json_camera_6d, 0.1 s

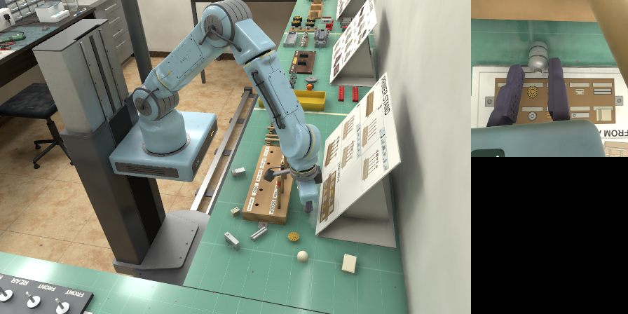R 194 111 985, 21 77 60, -2 -61 79, 29. Base. Camera 743, -7 -79 -61
{"arm": {"position": [0.194, 0.111, 0.985], "rotation": [-0.978, 0.174, 0.114, -0.016, -0.612, 0.790], "gripper": 0.029}, "base": [0.000, 0.000, 0.000]}

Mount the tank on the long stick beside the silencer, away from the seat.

{"arm": {"position": [0.195, 0.121, 0.993], "rotation": [-0.978, 0.175, 0.114, -0.017, -0.611, 0.791], "gripper": 0.029}, "base": [0.000, 0.000, 0.000]}
